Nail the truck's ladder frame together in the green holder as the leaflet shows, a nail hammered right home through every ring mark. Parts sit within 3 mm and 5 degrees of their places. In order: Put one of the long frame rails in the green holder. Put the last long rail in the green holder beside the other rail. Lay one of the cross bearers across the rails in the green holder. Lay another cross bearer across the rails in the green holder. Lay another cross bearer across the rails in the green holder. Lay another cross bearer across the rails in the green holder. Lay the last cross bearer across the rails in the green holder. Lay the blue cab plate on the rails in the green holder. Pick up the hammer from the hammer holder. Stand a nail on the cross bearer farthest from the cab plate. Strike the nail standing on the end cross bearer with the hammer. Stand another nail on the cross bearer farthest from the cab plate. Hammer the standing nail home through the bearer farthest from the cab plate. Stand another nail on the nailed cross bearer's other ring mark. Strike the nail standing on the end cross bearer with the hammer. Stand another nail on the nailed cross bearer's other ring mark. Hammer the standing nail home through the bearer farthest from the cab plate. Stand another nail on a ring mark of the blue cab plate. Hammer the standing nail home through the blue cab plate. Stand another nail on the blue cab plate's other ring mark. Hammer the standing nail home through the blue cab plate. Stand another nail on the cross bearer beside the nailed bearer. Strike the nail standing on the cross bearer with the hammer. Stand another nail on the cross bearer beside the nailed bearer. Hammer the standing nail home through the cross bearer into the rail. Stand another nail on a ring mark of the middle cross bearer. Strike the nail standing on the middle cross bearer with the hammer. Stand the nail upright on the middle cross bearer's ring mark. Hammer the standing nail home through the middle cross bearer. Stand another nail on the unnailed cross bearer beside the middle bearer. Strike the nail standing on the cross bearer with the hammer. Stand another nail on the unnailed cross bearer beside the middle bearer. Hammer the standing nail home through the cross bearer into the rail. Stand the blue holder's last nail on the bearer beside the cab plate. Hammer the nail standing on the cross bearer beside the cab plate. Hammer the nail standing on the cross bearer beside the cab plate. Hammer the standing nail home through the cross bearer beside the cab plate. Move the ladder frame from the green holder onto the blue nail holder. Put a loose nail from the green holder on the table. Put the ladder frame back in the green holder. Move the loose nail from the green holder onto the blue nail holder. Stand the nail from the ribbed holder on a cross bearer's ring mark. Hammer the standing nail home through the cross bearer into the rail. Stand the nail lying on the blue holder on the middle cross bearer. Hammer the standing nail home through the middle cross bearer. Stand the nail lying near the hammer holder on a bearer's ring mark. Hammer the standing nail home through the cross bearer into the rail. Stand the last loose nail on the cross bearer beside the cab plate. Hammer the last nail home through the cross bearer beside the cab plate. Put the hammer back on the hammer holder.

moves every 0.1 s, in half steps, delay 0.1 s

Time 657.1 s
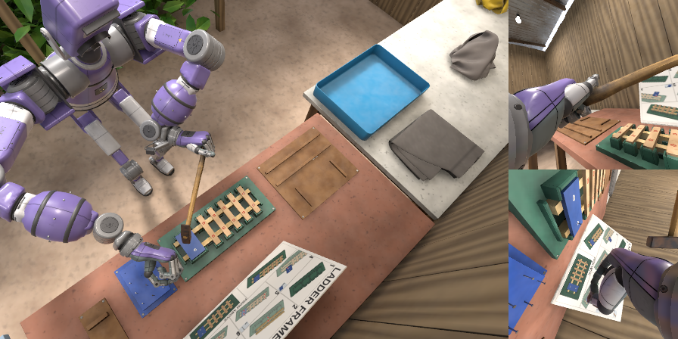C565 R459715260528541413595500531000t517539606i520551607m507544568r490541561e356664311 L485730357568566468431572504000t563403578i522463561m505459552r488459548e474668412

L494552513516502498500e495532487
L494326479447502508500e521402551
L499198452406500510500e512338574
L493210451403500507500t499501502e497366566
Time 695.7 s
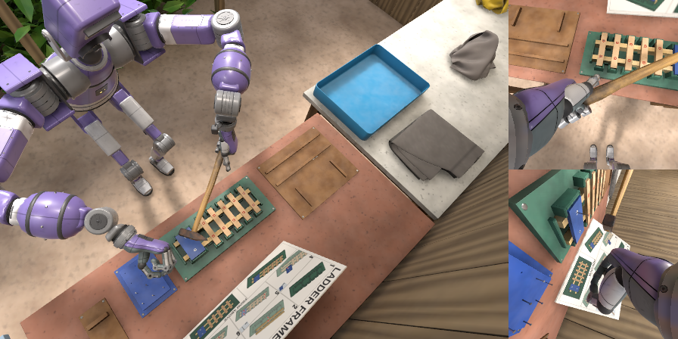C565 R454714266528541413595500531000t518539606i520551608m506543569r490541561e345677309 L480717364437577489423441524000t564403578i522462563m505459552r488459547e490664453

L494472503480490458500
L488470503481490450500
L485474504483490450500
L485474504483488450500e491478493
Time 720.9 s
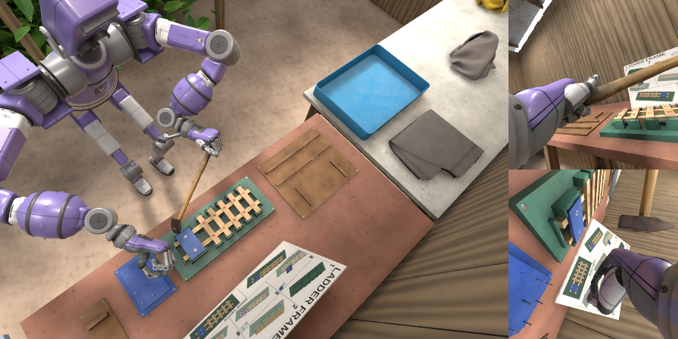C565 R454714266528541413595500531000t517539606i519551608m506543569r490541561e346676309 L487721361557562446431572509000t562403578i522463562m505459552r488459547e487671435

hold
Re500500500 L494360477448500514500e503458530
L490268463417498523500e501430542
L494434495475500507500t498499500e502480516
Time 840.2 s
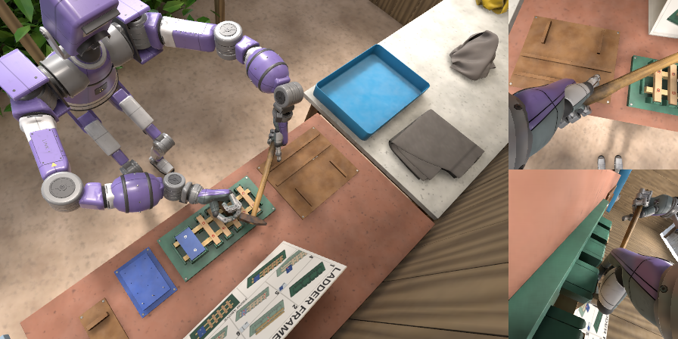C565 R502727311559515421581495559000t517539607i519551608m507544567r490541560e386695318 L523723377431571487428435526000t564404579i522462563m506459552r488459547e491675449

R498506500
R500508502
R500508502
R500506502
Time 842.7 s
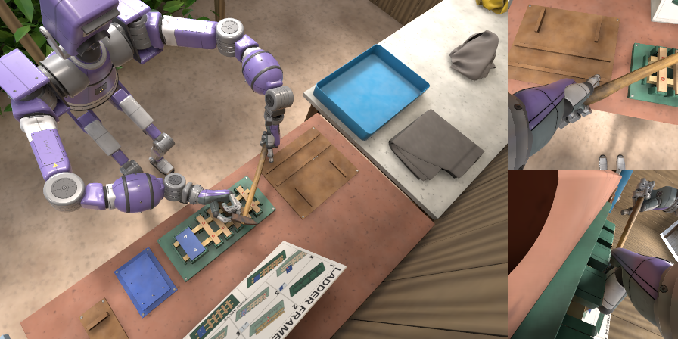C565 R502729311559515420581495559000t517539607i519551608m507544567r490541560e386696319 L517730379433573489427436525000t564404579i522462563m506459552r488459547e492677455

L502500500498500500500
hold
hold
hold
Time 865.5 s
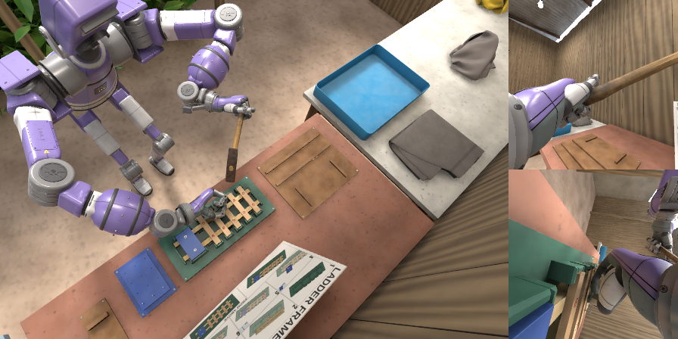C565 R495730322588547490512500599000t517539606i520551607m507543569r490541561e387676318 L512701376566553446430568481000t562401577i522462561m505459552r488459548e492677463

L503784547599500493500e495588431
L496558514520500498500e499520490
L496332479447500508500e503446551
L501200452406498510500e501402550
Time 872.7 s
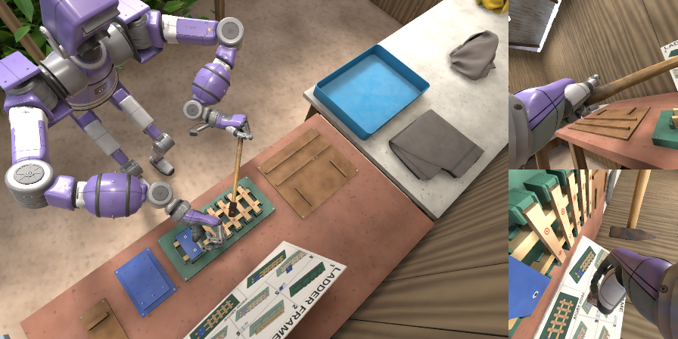C565 R488714284529541414595500532000t517539606i519551608m507544568r490541560e379672315 L513738382568567471432573510000t559398573i522462562m505460553r488460550e491687454

L496350485455500507500e505446549
L498340478457498505500e502440534
L497422488t501501503
Lt502502503
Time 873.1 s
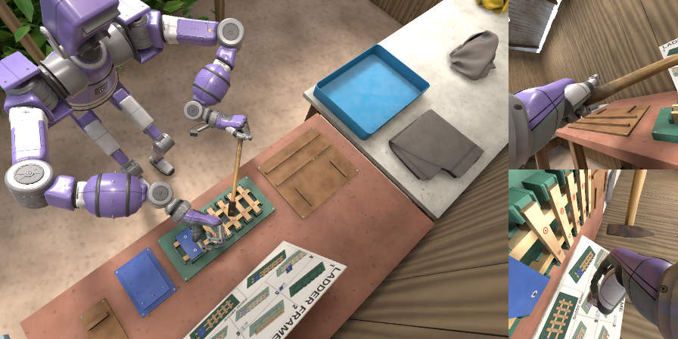C565 R488714284529541414595500532000t517539606i519551608m507544568r490541560e379672315 L512720380566561457430572495000t563403578i522463562m505459552r488459547e492679461

hold
hold
hold
L500496502494500501500
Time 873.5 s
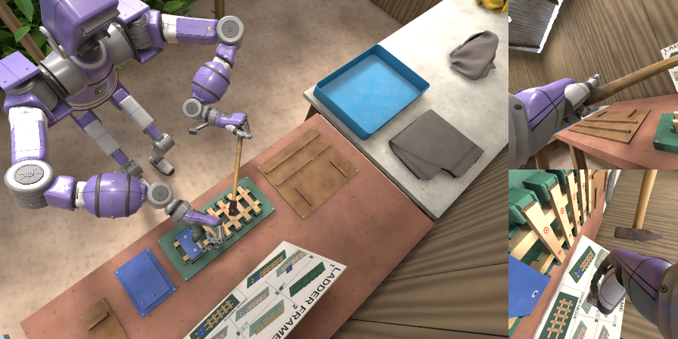C565 R488714284529541414595500532000t517539606i519551608m507544568r490541560e379672315 L512720380567562459431572496000t566404579i522463562m505459552r488459547e492679461

hold
hold
L498498500
Rt500501499
L498498500494500501500
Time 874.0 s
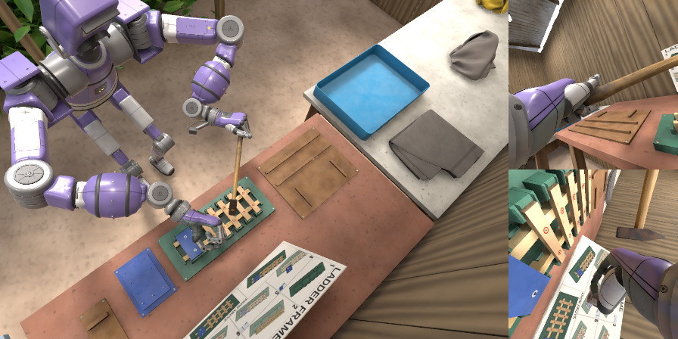C565 R488714284529541414595500532000t517539606i519551608m507544568r490541560e379672315 L512719380567562458431572495000t566404579i522463562m505459552r488459547e492679461

L499424488468500502500
L500292464421500505500e498448520
L497342475439500505500
L496580516524500501500e502518498
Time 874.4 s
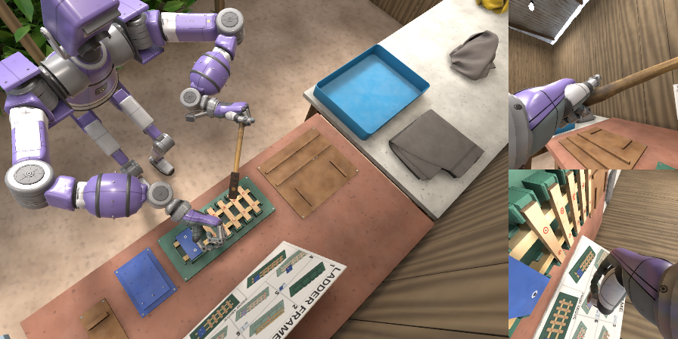C565 R488714284529541414595500532000t517539606i519551607m507544568r490541560e379672314 L512691374566545440429565472000t564402577i522462561m505459552r488459548e491672463

L505782545597500495500e503576468
Rt501502499 L506836553617502493500e497602433
L498684534565502497500
L492430495477500504500e502476522
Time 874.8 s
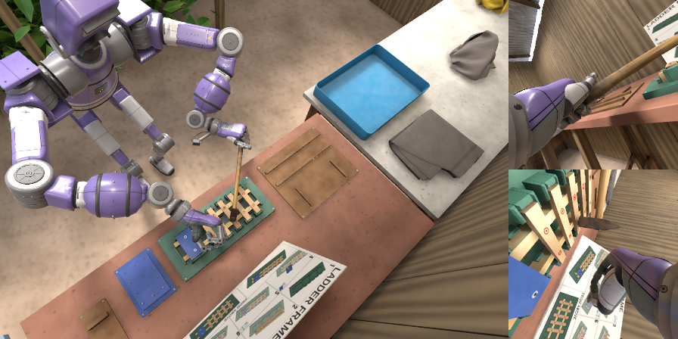C565 R488714284529541414595500532000t517539606i519551607m507544568r490541560e379672315 L512743383568568472432572512000t558395569i523461563m506460555r488464552e491688455

L498252466423498508500e504416557
R500500500 L500172446395498507500e498402538
L495308471437500503500t497500501
L498580518530502499500t500501501e500516498
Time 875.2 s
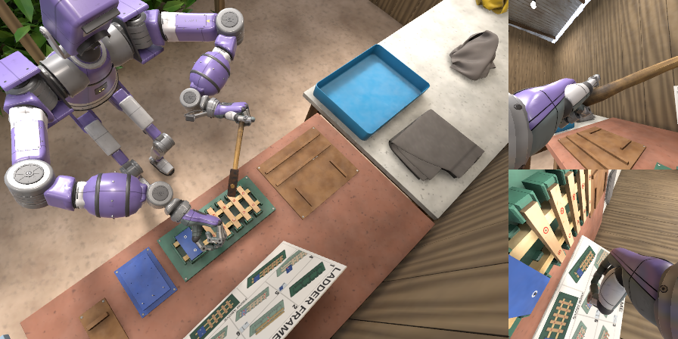C565 R487714284529541414595500532000t517539606i519551607m507544568r490541560e379672315 L512692374566545440429565471000t563402577i522462561m505459552r488459548e491672463

L505776545597502495500e503572470
L506840555620500491500t503502502e498604429
L499686532565500495500e495564451
L494430495477500504500e501476524
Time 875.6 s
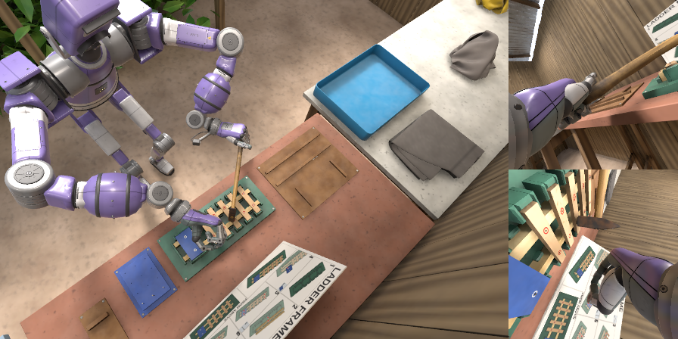C565 R488714284529541414595500532000t517539606i519551607m507544568r490541560e379672315 L512743383568568472432573512000t558395569i523461562m506460555r488464552e491688455

L500250466423498508500e504414557
L500170446395498507500e499402542
L495306471437500505500t500501501
L498580518530500499500e500518496
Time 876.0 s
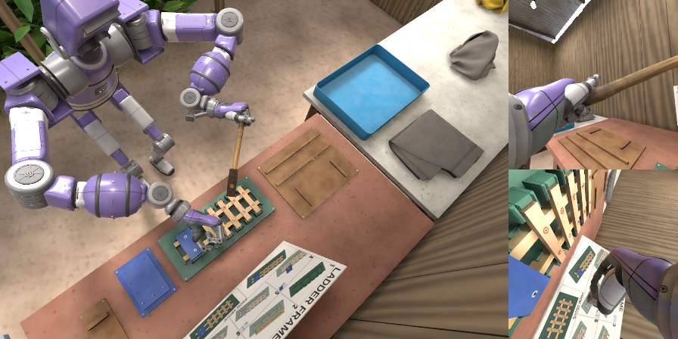C565 R487714284529541414595500532000t517539606i519551607m507544568r490541560e379672314 L512692374565546440429564472000t563402577i522462561m505459552r488459548e491672464

L505776545595500492500e504572466
Ri500498499 L504836555618502491500e496606429
L499684532565502495500
L494428495477500504500e503472526
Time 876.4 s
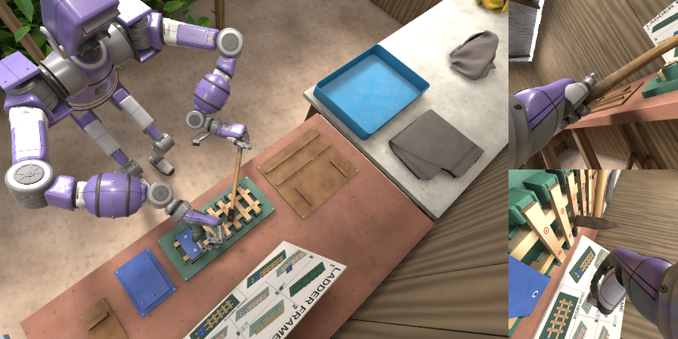C565 R488714284529541414595500532000t517539606i519551607m507544568r490541560e379672315 L512743383568568471432573512000t556394569i523461562m506460555r488464552e491688455

L500250468422498510500e504414559
L500172448394498509500e499402546
L495296469431500503500t498500501
L498576516528500497500t501501501e502518498
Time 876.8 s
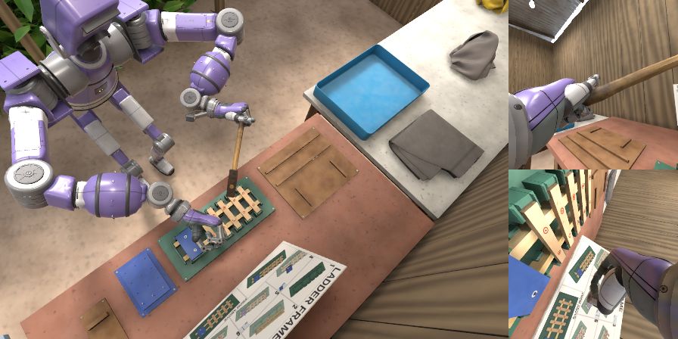C565 R487713284529541414595500532000t517539606i519551607m507544568r490541560e379671315 L512692374565545439429564472000t562401577i522462561m505459552r488459548e491672463

L505776545597500495500e503574468
L506834555617500493500t502503502e497600431
L499676532561502495500
L494426495475500503500e503470526
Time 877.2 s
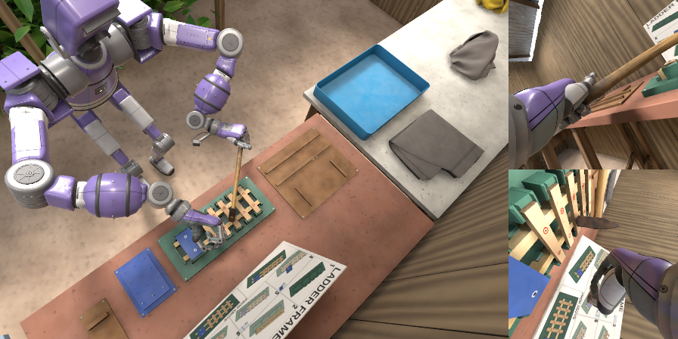C565 R488714284529541414595500532000t517539606i519551607m507544568r490541560e379672315 L512743383568568471432573512000t555394569i523461562m506461555r488464552e491688455

L500252466424498510500e504414559
L500172446396498509500e497402542
L495304469435500503500t498500501
L498580516528500497500t501501501e502518496
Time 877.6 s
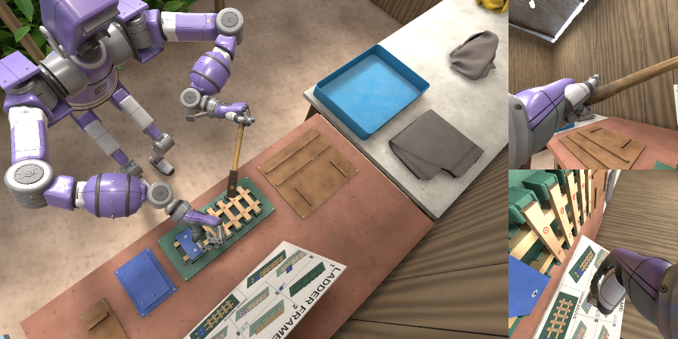C565 R487714284529541414595500532000t517539606i519551607m507544568r490541560e379671315 L512692374565546440429564472000t562402577i522463561m505459552r488459548e491672463

L505778545595500494500e504576466
L506834555617502493500e496602429
L499676532563502495500e495558455
L492432497479500504500e501478524
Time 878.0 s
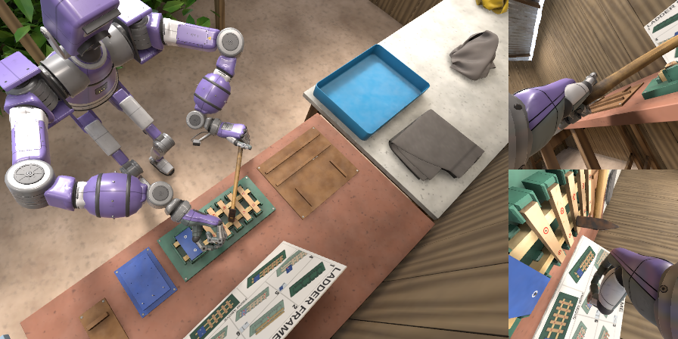C565 R488714284529541414595500532000t517539606i519551607m507544568r490541560e379672315 L512743383568568472432573512000t557395568i523461562m506460555r488463552e491687454

L500252468422498510500e503418561
L500170448393498506500e499402544
L495298471433500503500t497499501
L498580518530500499500t500501501e500520496
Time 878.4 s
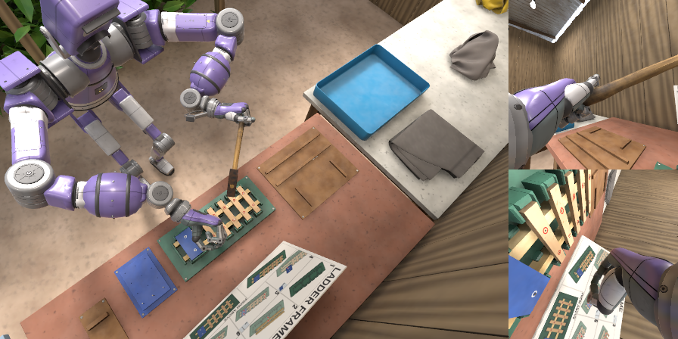C565 R487714284529541414595500532000t517539606i519551607m507544568r490541560e379672315 L512692374565546440429565472000t563402577i522462561m505459552r488459548e491672463

L507776543595500494500t502503503e504574466
L506834555616502491500e496602429
L498686534565502495500e495562453
Ri500499499 L494426495477500504500e503474528
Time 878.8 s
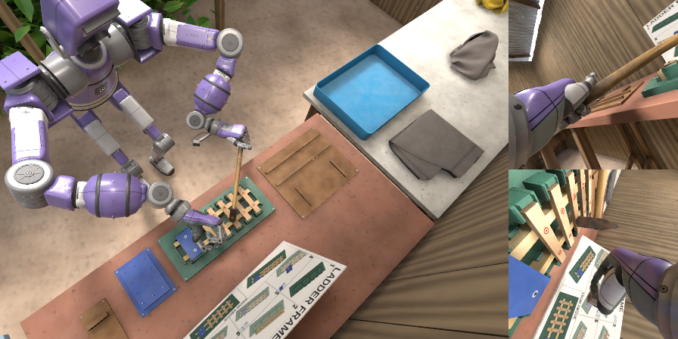C565 R488714284529541414595500532000t517539606i519551607m507544568r490541560e379672315 L513744383568568472432573511000t556395569i523461563m506461555r488464551e491688455

L496324477451500507500e505434549
L498378484470500503500e501452526
Lt500501501e499484506
Lt501501502
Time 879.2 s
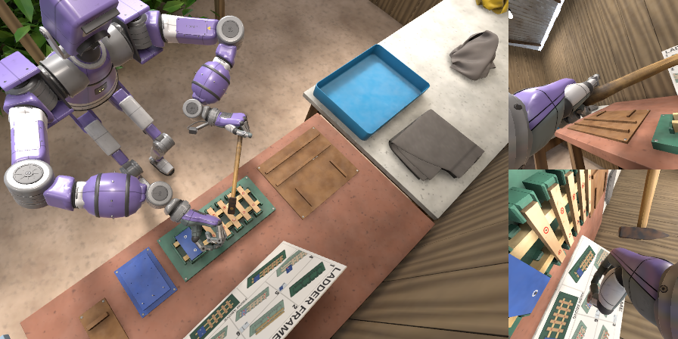C565 R488714284529541414595500532000t517539606i519551607m507544568r490541560e379672315 L512720380566562457430571495000t564403579i522463562m505459552r488459547e492679461

Lt501501501
L500494500498500500500
L498472496490500501500
L499360474447500504500e498470518
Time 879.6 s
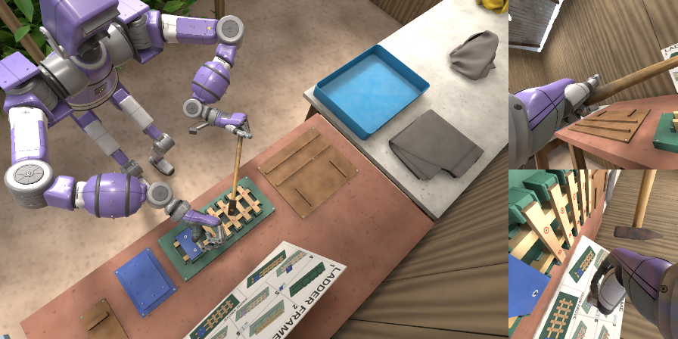C565 R488714284529541414595500532000t517539606i519551607m507544568r490541560e379672315 L512718379566561457430572494000t565404579i522463562m505459552r488459547e492678461

L498280462417500507500e496448518
L496446496476500501500e499488508
L500696534565500497500e504554484
L506826551611500494500e502594448
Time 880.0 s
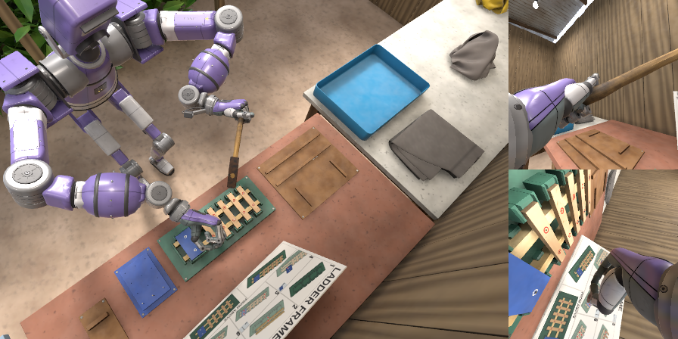C565 R487714284529541414595500532000t517539606i519551607m507544568r490541560e379672315 L512713378566558452430570488000t564403578i522463561m505459552r488459547e492677462

L503788547601502493500e494592429
L496554514518500498500e499518490
L496332481447500508500e503442549
L499200454407500508500e502402557
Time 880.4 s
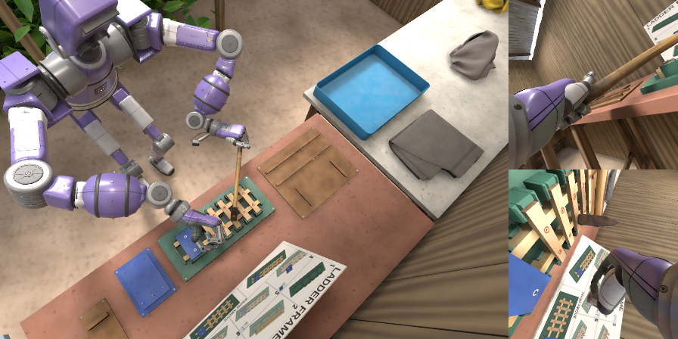C565 R488714284529541414595500532000t517539606i519551607m507544568r490541560e379672315 L513728381566564461430572499000t563402577i522463563m505459552r488459548e492682460

L495204451403500505500t499501502e495416526
L496442496482500502500e497484506
L502690532567500495500t501501502e504550484
L506828553615500493500e502594448
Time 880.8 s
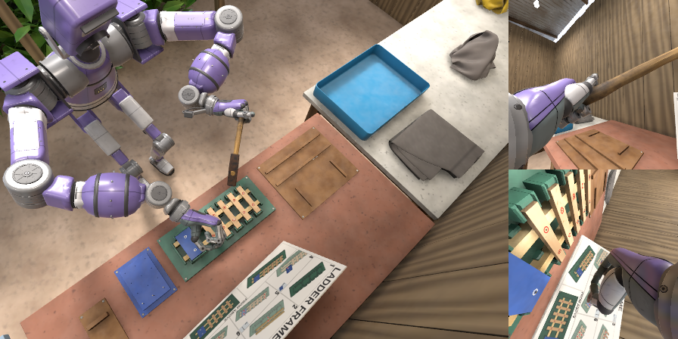C565 R487714284529541414595500532000t517539606i519551607m507544568r490541560e379672315 L512713378566558452430570488000t563403578i522463562m505459552r488459547e492677462

L503786549602502491500e494592429
L496554514520500498500e499518490
L494326479445498508500e505438549
L499200454407500508500e502402557
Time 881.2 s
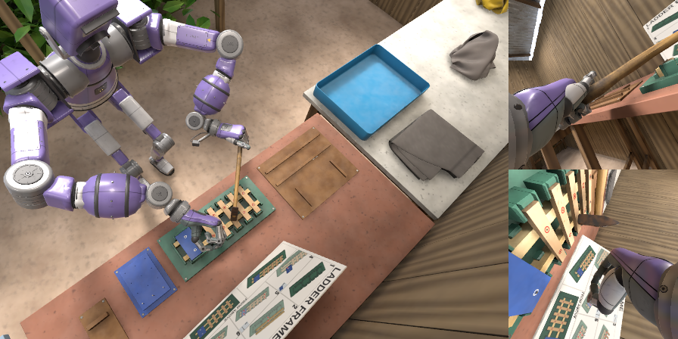C565 R488714284529541414595500532000t517539606i519551607m507544568r490541560e379672315 L513728381567564461430572499000t564402578i522463563m505459552r488459548e492682459

L495204451403500505500t500502502e497414532
L496438496480500502500e499484512
L502690532567500495500e504550484
L506824551614500492500e502596448
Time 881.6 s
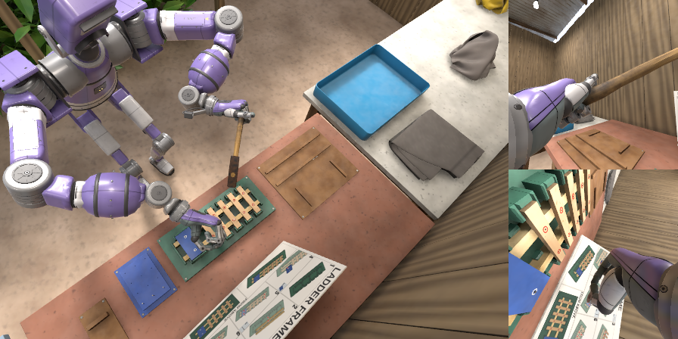C565 R487714284529541414595500532000t517539606i519551607m507544568r490541560e379672315 L512713378566558453430570488000t562402579i522463562m505459552r488459548e492677462

L503786549602502491500e493592431
L496552514518502500500t502502501e497516488
L496328481447500508500e504436551
L501200454407498508500e502402555
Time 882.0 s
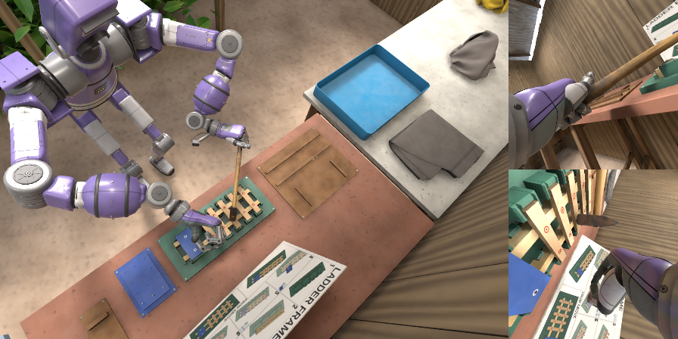C565 R488714284529541414595500532000t517539606i519551607m507544568r490541560e379672315 L513729381566564461431572500000t562402577i522463563m505459552r488459548e492682459

L497200451401500505500t500502502e496414534
L494438495482500502500e499486512
L502692532569500495500t501502502e504552484
L506830553614500492500e502594446
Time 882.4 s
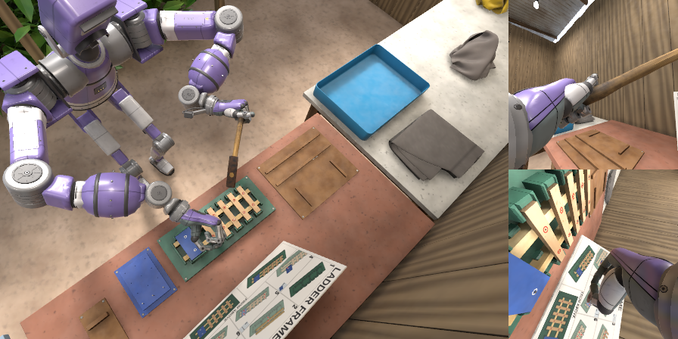C565 R487714284529541414595500532000t517539606i519551607m507544568r490541560e379672315 L512712378566558452430570488000t562403578i522463561m505459552r488459548e492677462

L503794549604502491500t502502502e494594429
L497550512518500500500e499516490
L496328481447498508500e504440551
L501202456409498508500e502402557
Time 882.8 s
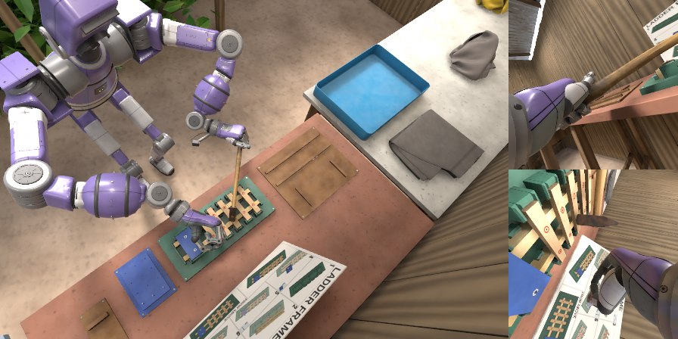C565 R488714284529541414595500532000t517539606i519551607m507544568r490541560e379672315 L513728381567564461431572499000t563402577i522463563m505459552r488459548e492682460

L497206451405500506500t499501502e497416530
L495432493478500502500t500500501e499480510
L500692534567500495500t501501501e504550484
L506828553614500492500e502592448
